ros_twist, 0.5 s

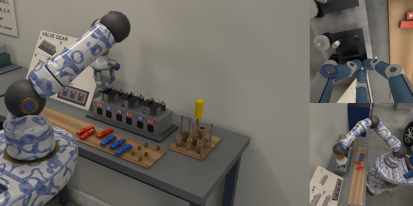R 541 114 129, 0 -1 -100, -76 65 -1, 3, tips 0 -8 146, 9 6 146, -8 5 146. Base. Camera -567 -798 737, 78 46 -43, 52 -85 4

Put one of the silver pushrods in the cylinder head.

twist: {linear: {x: 0.000, y: 0.000, z: 0.000}, angular: {x: -0.01, y: 0.01, z: 0.00}}
gripper: {position: 0.013}
thumb: {thumb_x: 0.000, thumb_y: -0.020, thumb_z: 0.003}
index: {index_x: 0.020, index_y: 0.011, index_z: 0.005}
middle: {middle_x: -0.019, middle_y: 0.010, middle_z: 0.005}
cmd_vel: {linear: {x: 0.000, y: 0.000}, angular: {z: 0.000}}
